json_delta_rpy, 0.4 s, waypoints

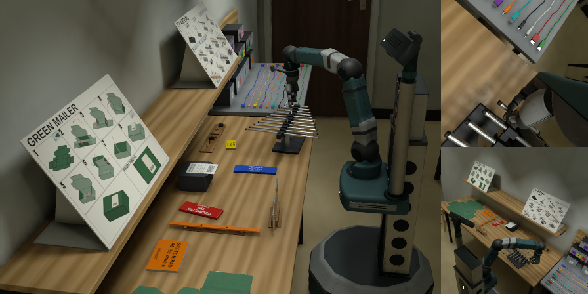R 399 -252 132, -2 67 -74, -16 -73 -66, 0, tips 15 36 124, 16 57 126, 7 45 62. Base. Camera 156 1911 1025, 24 -86 -45, -97 -24 -7

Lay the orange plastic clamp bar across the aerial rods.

{"arm": {"position": {"x": 0.0, "y": 0.1, "z": 0.0}, "grip": 0.04, "thumb": {"thumb_x": 1.0, "thumb_y": -1.9, "thumb_z": -0.1}, "index": {"index_x": 0.0, "index_y": 2.9, "index_z": 0.1}, "middle": {"middle_x": 0.0, "middle_y": -0.5, "middle_z": 4.5}}}
